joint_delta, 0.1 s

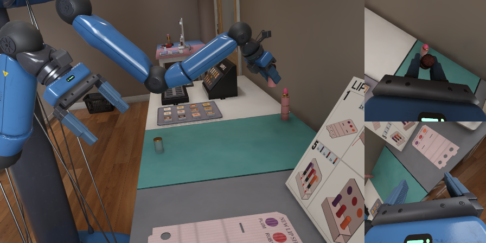R joints -19 22 128 10 -112 -158, 537 -21 246, 51 35 -79, 15 -94 -31, 94. L joints 35 37 84 -20 -87 -152, 574 656 177, 23 58 -78, 93 -38 0, 29. Torso joints 645. Base. Camera 1041 -316 447, -65 67 -36, 74 66 -11

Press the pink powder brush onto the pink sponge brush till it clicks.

L499499502500500500471 B500500500
